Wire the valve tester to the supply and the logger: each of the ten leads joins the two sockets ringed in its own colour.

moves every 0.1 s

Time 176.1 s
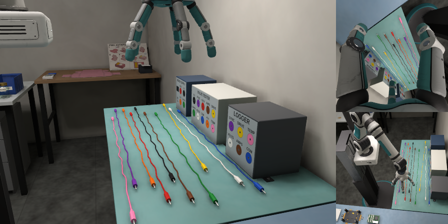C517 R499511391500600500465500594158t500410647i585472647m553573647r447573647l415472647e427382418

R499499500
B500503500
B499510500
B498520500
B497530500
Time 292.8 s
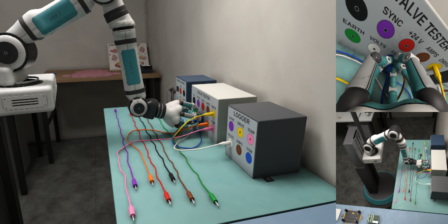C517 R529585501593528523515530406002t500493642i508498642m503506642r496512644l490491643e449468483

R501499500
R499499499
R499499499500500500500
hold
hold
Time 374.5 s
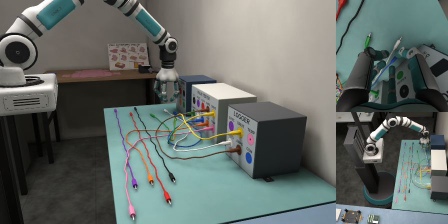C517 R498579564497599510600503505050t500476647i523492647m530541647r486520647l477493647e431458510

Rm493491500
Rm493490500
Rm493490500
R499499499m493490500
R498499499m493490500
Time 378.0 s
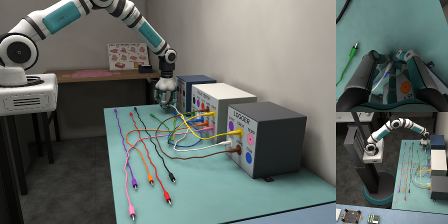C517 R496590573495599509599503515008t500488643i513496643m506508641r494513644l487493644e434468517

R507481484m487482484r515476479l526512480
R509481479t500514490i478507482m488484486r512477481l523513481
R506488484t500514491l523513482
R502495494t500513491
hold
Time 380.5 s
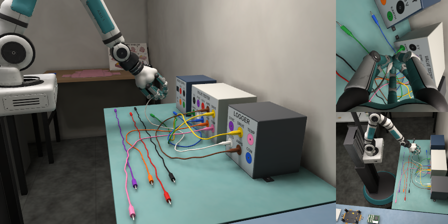C517 R495566524566571526541496409006t500490642i510497643m505507641r494512644l487493643e405434486

R529519480515519494500
R533523482516519493500
R535525485516518492500
R536526488515516492500
R530522490513512493500i475508477l522517481
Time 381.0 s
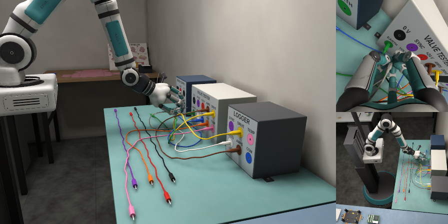C517 R514579516581555520511520403006t500490642i510497643m505507641r494512644l487493643e428447491

R520516494509507495500
R511508497505504496500t500515490i477507482m488483484r514477480l525512481
hold
R500500499
hold
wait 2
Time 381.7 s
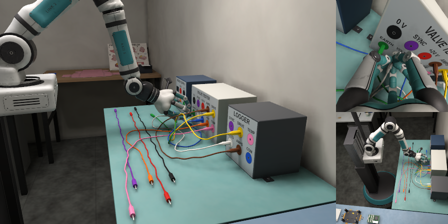C517 R519582515584550520507526404006t500490642i510497643m505507641r495513643l488493643e435454492

R500499499
hold
R501499499
hold
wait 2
R505500495499500507500
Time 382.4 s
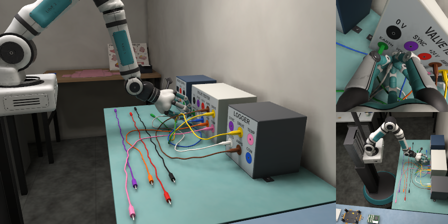C517 R519583515584551519506526404006t500490642i510497643m505507641r495513643l488493643e435454492

R510502491497500512500
R510503491498500509500
R506504495
R503504498
R502502499
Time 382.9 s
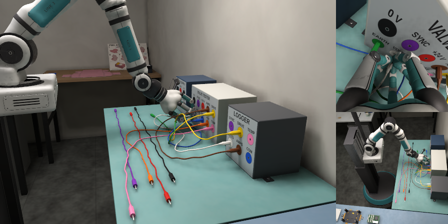C517 R523585512578560518503525403006t500490642i510497643m505507641r495513643l488493643e435454489

R502501499
R503501499
R503500500
R502498500
R503498500
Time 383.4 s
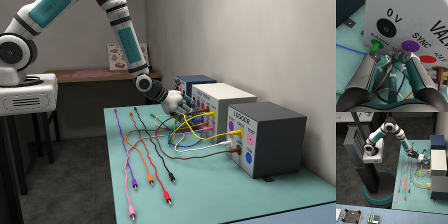C517 R524585513578560518504525403006t500490642i510497643m505507641r495513643l488493643e436454489

R504498501
hold
hold
R501500499502500494500t500518487i473509477m485479480r516473475l529513476
R499500499504500488500t500522483i469510470m482475474r519469469l533515469
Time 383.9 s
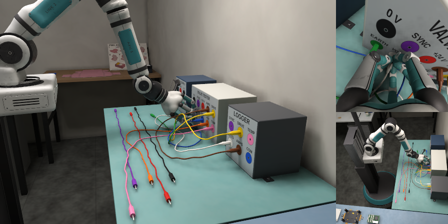C517 R525586513581556519505526404005t500490642i510497643m505507641r495512643l488493643e437455490

R498501499504499486500t500523482i468510468m482475472r519468467l533515468
R498500499504499485500m481474472
R498499499504500485500l533516468
R498499499504500485500
R498498499504499485500
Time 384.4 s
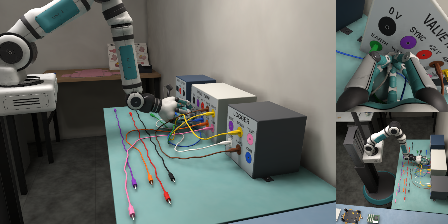C517 R524586513592532523513530406005t500491642i508497642m505507641r496512643l489493643e445465492

R499500499503499487500
R501498500501500496500
R503497500498501507500
R505496501497501512500
R507496501497500511500
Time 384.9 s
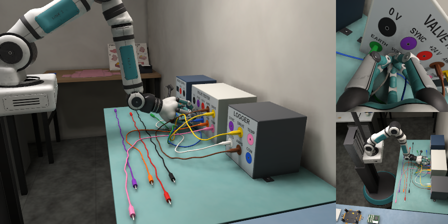C517 R525586513591536522511530405005t500491642i508497642m505507641r496512643l489493643e445465492

R507498501499500504500
R508499502501500497500
R509500502502500492500
R512500503502499491500
R513499503502499493500i470510471
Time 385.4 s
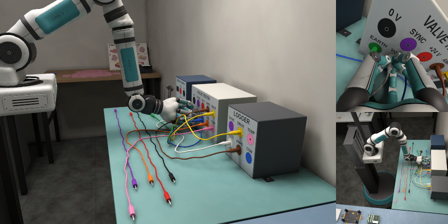C517 R526586513592530523514530406004t500491642i508498641m505507641r495512643l489493643e446467492

R514499503
R516499504
R515499503
hold
hold
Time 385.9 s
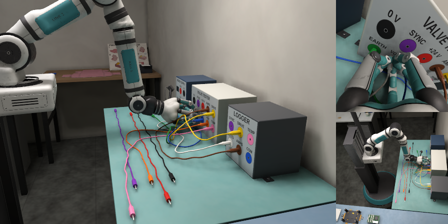C517 R527585513593529524514531406004t500491642i508498641m505507641r496512643l489493642e447469492

R507499501
R501499500501500500500
R499499499
R498499499
hold
hold
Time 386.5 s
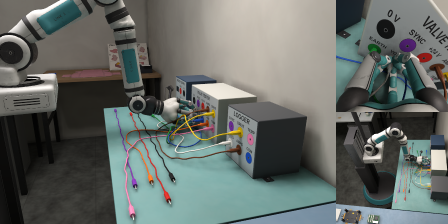C517 R527585513593529524514531406004t500491642i508498642m505507641r496512643l489493643e447468492

R499499499t500519485i473509475m484477476r517471472l530514473
Rt500507495i488504490m492489491r508484488l516509489
R497499498t500491503i507498502m504506503r496501501l496502501
R495497498t500486505i515495505m509512506r491507504l489500504
R490494497t500487504i513496504r490508503l487500503
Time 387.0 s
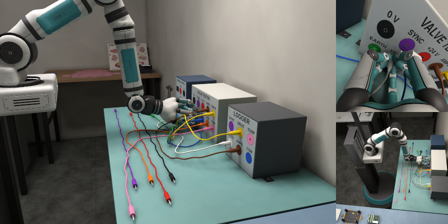C517 R526585513593529524514531406021t500481645i517494645m510514645r490516646l483492645e446468492

R484491495499500500500r490507503l488501503
R480485495498500501500r496503501l491500502
R478480496497499503500t500499500m501502500l494500501
R477475500494497507500t500496500i505499500m503504500r499502499l495498500
R476472504491496511500t500492500i508498500m505507499r497505499l496498499
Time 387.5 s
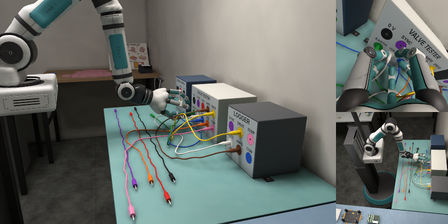C517 R514575512590538524515525404036t500474646i525492646m515521647r484521647l471492647e437455490

R476472508488494515500t500490500i510497500m506509500r495508500l495497499
R477473511486491518500t500489500i511496500m507509500r494509500l493497499
R478475514485489518500t500489500i511496500m507510500r493510500l490496500
R479478516485488517500t500489500i511496500m507510500r493510500l489496500
R481483517486487517500t500489500i511496500m507510500r493510500l489496500
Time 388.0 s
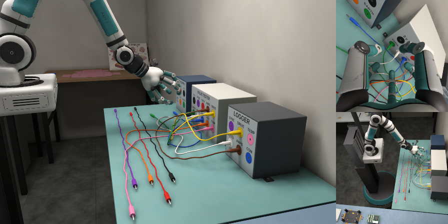C517 R502563520569569524528506404070t500457647i540487646m525535646r475535647l459487647e409435485

R482487518486486517500t500489500i511496500m507510500r493509500l489496500
R485490518487485517500t500489500i511496500m507509500r493509500l489496500
R486493519488484517500t500489500i512496500m507509500r493509500l489496500
R488498520488484517500t500489500i512497500m507509500r493510500l489496500
R489501521488484517500t500489500i512497500m507510500r493510500l488496500
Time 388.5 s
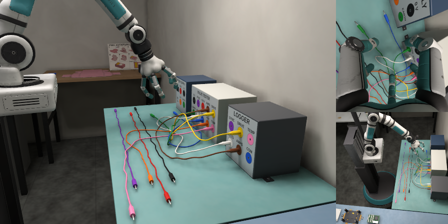C517 R493560530537591520554496416104t500439647i557481647m535548647r465549647l443481647e403433485

R492505521489484516500t500489500i511497500m507510500r493510500l488497500
R493508521490483516500t500492500i508497500l492498500
R495511522490483517500
R497515522491483517500
R500520522492482517500
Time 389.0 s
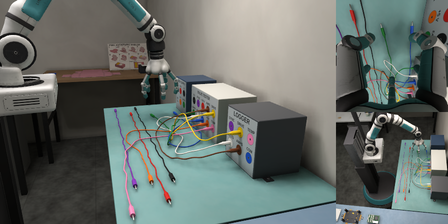C517 R490567542502600508579503438124t500430647i567478647m541557647r459557647l434479647e416441495

R502523522492482516500
R504526522494483515500
R505527521495484514500
R505522515497488510500
R504515509499493506500
